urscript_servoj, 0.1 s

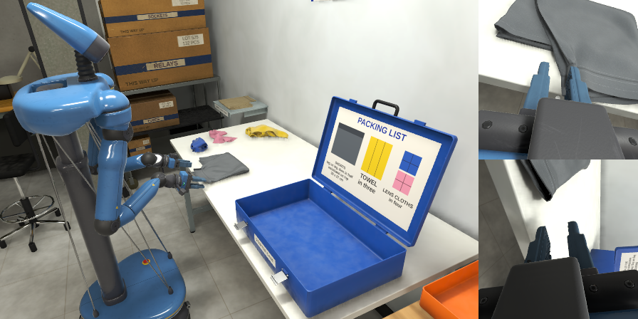R joints -35 -31 133 -45 -48 -41, 419 -120 42, 93 1 -37, 37 0 93, 25. L joints -35 -30 134 -43 -49 51, 426 112 51, 93 -3 -37, 1 -100 9, 24. Torso joints 562. Base. Camera -8 -1518 850, 38 82 -43, 89 -45 -7
servoj([-0.6162, -0.5462, 2.3219, -0.7934, -0.8356, -0.7159]) # right
rq_move(187) # right
servoj([-0.6110, -0.5188, 2.3366, -0.7471, -0.8479, 0.8861]) # left
rq_move(190) # left
set_torso([0.562])
set_base([0.000, 0.000, 0.0000])

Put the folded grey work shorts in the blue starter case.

servoj([-0.6162, -0.5466, 2.3175, -0.7968, -0.8324, -0.7111]) # right
servoj([-0.6111, -0.5194, 2.3322, -0.7504, -0.8442, 0.8908]) # left
set_torso([0.568])
set_base([0.000, 0.000, 0.0001])
